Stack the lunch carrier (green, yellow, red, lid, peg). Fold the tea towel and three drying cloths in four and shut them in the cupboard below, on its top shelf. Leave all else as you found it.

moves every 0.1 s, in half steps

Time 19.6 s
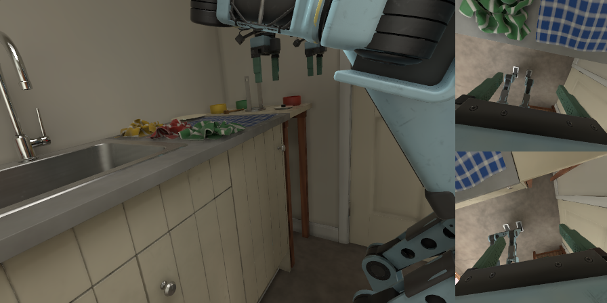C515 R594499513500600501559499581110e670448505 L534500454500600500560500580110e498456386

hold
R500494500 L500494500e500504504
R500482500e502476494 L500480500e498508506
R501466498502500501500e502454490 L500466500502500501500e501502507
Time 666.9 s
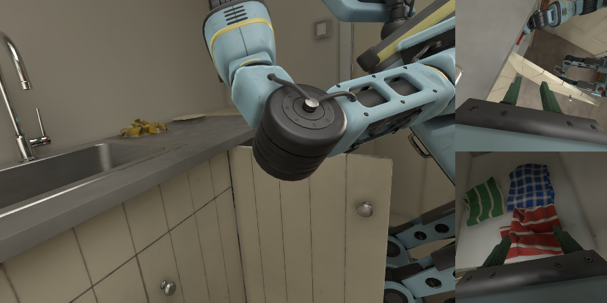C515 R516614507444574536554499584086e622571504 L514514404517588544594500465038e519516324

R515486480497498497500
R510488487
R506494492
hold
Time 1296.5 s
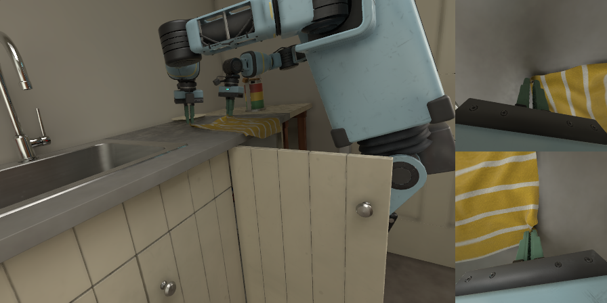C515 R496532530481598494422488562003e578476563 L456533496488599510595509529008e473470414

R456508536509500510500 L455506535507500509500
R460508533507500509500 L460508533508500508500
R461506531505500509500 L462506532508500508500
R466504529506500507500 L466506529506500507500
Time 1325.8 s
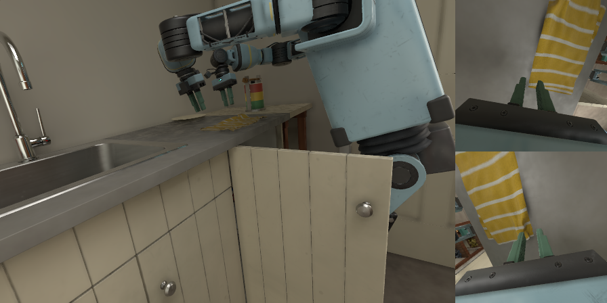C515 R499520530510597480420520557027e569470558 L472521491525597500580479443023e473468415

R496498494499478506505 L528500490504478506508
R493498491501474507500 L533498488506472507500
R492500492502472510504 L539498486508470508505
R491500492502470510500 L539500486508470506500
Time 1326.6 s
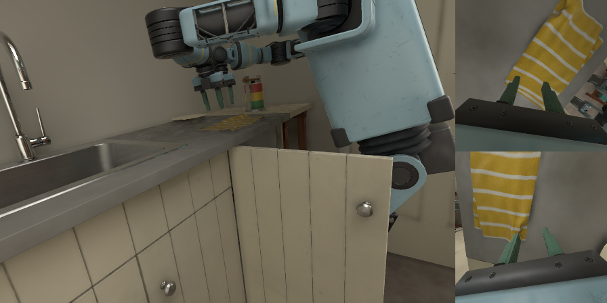C515 R496519526505599484402508519046e567470556 L487520485510598517598493480045e470467400

R491500492501470509505 L537500485508468508505
R491500490501470509500 L536500487507470505500
R495502487501470507500e497494497 L535502489505470504500
R496506483500470504500 L532506496505468504500
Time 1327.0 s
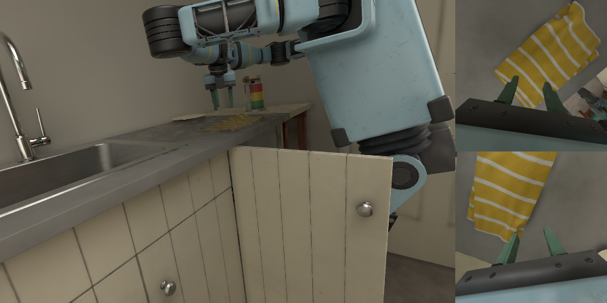C515 R494519524503599486400502496051e566470555 L495520482501597523600498503050e470467397

R499508478498468504504 L527510503505468504504
R502514475497468501500 L523514508504468502500
R503512473498470499500 L521514511504468502503
R502512475498470499500 L523514512504470502500e505504530
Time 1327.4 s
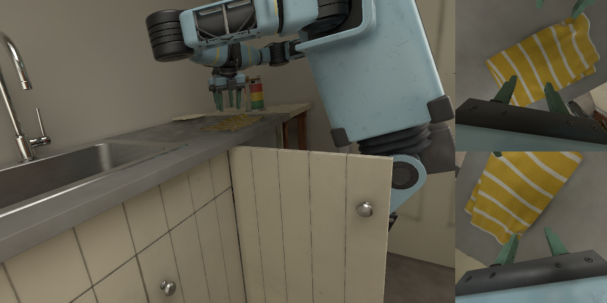C515 R494522519505599486404501473055e564471553 L501523484492596526596500527057e470469401

R503514473498468499505 L523514512504470502500
R503514473498468499500 L521514511504468502500
R503514473498470499500 L522514509504468502504
R503514473498470499500 L522514509504468502500
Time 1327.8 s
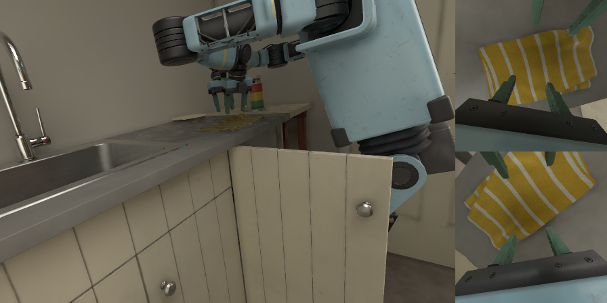C515 R495525513509599486413501451060e561473550 L506526486485596525587501549061e471471408

R503514473498470499504 L522514509504468502500
R503514473498468499500 L522514509503470503500
R502514475498468499500e486500483 L522514509503470503505
R501512477498472499500 L520514509502470501500
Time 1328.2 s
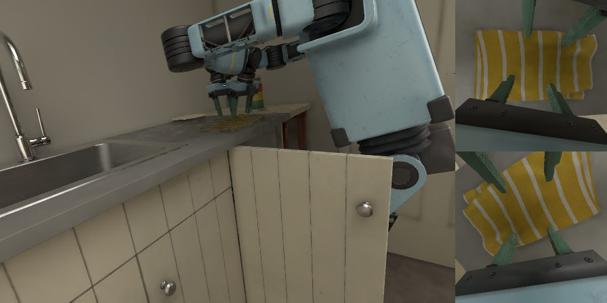C515 R496528507513598487427501431064e558474546 L511529488477595523573501568066e474474416

R500508478498476499500 L516512509502474501500
R502508486498484499500 L511508505502484501500
R501504492498490499503 L507504503502492501500
R501502498500496500500
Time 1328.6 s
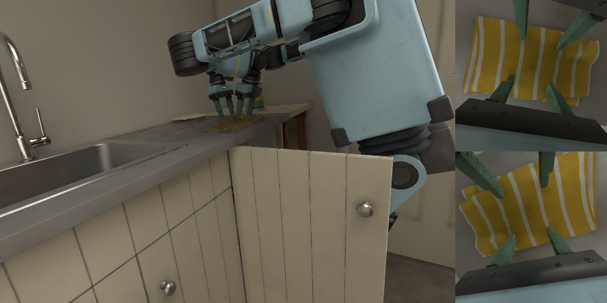C515 R496529504515598488437500422066e557475544 L513531490474594521563500578066e476476420

hold
R500500500 L498500499500500500500
hold
L500500500
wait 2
R500502500 L500502500
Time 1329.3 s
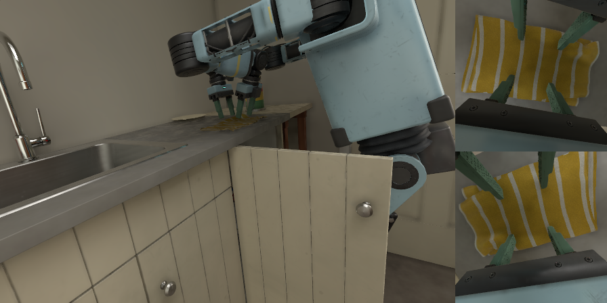C515 R496529504515598488437500422067e557475544 L513531490474594521563500578066e476477420

R500506500 L500506500e499496502
R498514499 L501514498500498500500
R498520499500498500500 L503520499
R498522499 L503524499
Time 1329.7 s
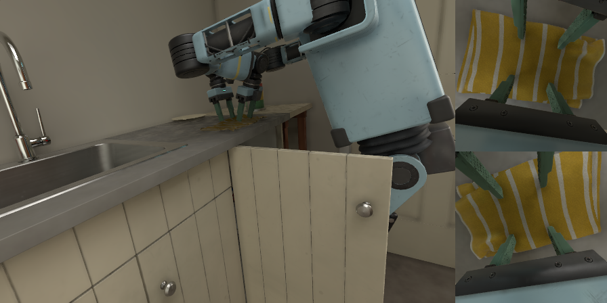C515 R496532504515598488438500422067e557476544 L514534490474594521562500578066e476477421

R498520499500498500500 L500522500500498500500
R498514499 L501516498
R498508499 L501508498
hold
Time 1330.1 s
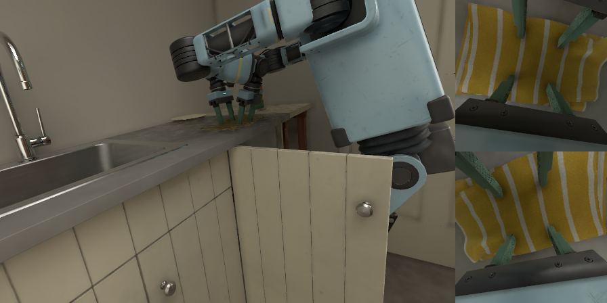C515 R495535504515598488439500421067e556478543 L514537489473594521561500579066e477479421

hold
hold
R500502500 L500504500
R500504500
R501506498 L500506500
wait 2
R500506500
L500508500
hold
L500506500
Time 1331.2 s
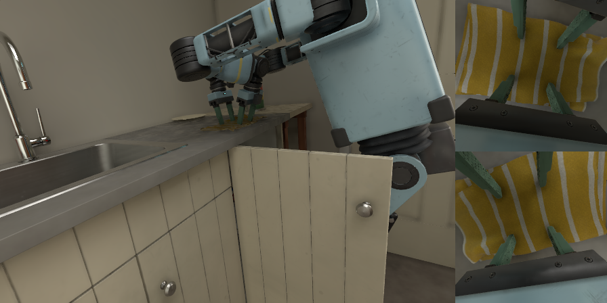C515 R495536503515598488439500421067e556478543 L514537489473594521561500579066e477480420

hold
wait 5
R502508501 L500508500501500498500
R502508501500500500490 L500508500501500498490
R501508498500500500490 L500508500500500500490
